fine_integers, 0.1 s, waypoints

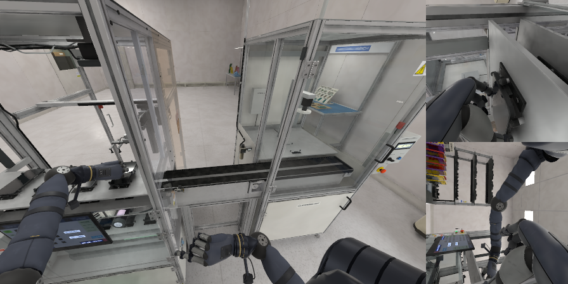R 359 -86 296, 79 55 -25, -35 76 55, 72, tips 15 -12 123, 16 105 124, 6 44 74, -10 40 67, -21 39 60. L 773 90 345, 74 -29 -60, 36 93 0, 46, tips 15 -6 124, 16 -90 125, 6 -44 65, -10 -40 58, -22 -41 52. Base. Head -29 32. Camera 129 -43 823, 75 -41 -52, -48 -88 0
35862,-8600,29623,-14,19110,8455,7182,1509,-1228,12299,1554,10549,12381,590,4358,7418,-1018,4041,6679,-2087,3864,6007,77340,8986,34502,4099,21894,-2020,4576,1532,-586,12427,1550,-8958,12536,650,-4366,6475,-973,-4048,5774,-2154,-4099,5229,0,0,0,-4978,5500

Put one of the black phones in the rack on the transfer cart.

35863,-8579,29626,47,19143,8445,7148,1492,-1200,12307,1572,10563,12423,581,4314,7565,-1020,4050,6597,-2076,3868,5941,77405,9073,34587,4116,21845,-2018,3122,1624,-3131,12230,1723,-6171,12296,649,-4365,6346,-980,-4058,5750,-2137,-4138,5141,17,0,7,-4803,5428
